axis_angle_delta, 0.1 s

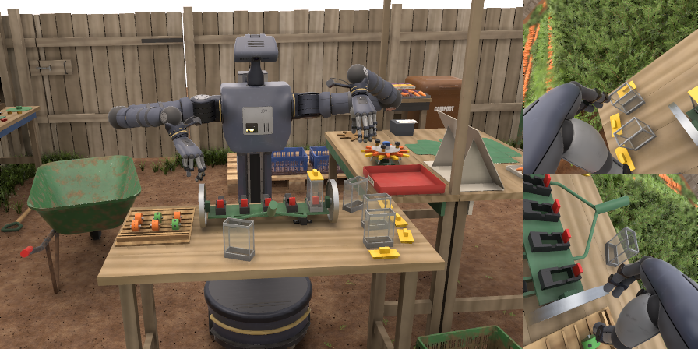R 453 -258 187, 4 -4 -100, 77 63 0, 43, tips 15 18 124, 23 75 125, 6 76 125, -10 40 66, -21 40 59. L 466 321 315, 0 0 -100, -100 4 0, 96, tips 15 12 123, 21 -106 124, 4 -106 125, -13 -107 122, -28 -104 102. Base. Camera 2091 -179 750, -94 9 -33, 10 99 -1

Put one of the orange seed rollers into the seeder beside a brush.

right position: -0.7 -2.0 -0.3; rotation: 0.01 0.06 1.00 8.5; gripper: 4.3; thumb: 0.0 0.0 0.0; index: 0.0 0.0 0.0; middle: 0.0 0.0 0.0; ring: 0.0 0.0 0.0; little: 0.0 0.0 0.0
left position: 0.0 0.0 0.0
base: 0.0 0.0 0.0
